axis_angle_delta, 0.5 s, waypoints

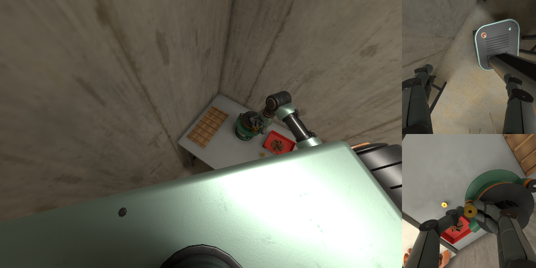R 388 -406 195, 0 0 -100, 100 3 0, 15, tips 0 -16 145, 12 16 146, -12 16 146. L 70 275 53, 0 0 -100, -27 -96 0, 126, tips 0 75 146, 12 -74 147, -12 -74 147. Base. Camera 111 -15 867, 42 -10 -90, -23 -97 0

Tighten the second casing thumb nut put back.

right position: 0.1 0.1 0.0; rotation: 0.00 0.00 -1.00 66.6; gripper: 0.0; thumb: 0.0 1.1 -0.4; index: 0.0 -0.7 -0.2; middle: 0.0 -0.8 -0.3
left position: 0.0 0.0 0.0; thumb: 0.0 0.0 0.0; index: 0.0 0.0 0.0; middle: 0.0 0.0 0.0
base: 0.0 0.0 0.0
